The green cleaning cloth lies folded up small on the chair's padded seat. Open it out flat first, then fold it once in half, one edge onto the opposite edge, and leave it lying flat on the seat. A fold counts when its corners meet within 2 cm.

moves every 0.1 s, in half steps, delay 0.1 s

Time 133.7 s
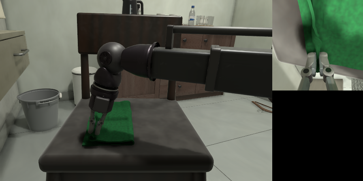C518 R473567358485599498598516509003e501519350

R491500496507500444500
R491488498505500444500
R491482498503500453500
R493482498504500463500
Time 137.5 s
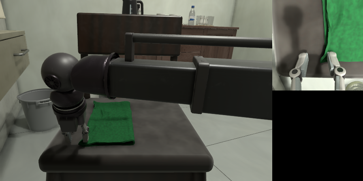C518 R463569353497595531600500509029e489522331

hold
R500492500515500500496
R499482502530500502500
R499470513541500505500
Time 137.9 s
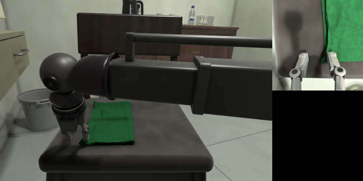C518 R463567353497592538600500509028e489522330

R499464532543502504500
R494472566530504502500
R491486598515504500500
R492494615506506500500
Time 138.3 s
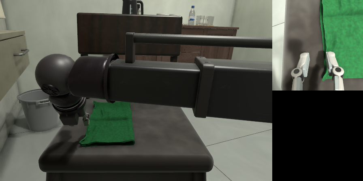C518 R463561363496580560600500507025e490522327

R492496615504506501500
R493498612502504501500
R493504612498504501500
R494508608492502500500
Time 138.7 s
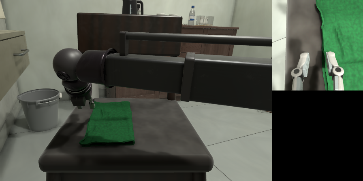C518 R461561389498579561600500503025e486522347

R493510598489500499500
R494508579489500499500
R495508556494500500500
R498504530496500501500
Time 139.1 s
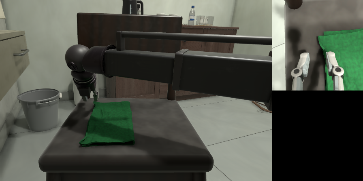C518 R459563408499583555600500503025e483522369

hold
hold
hold
R502506501493502492500
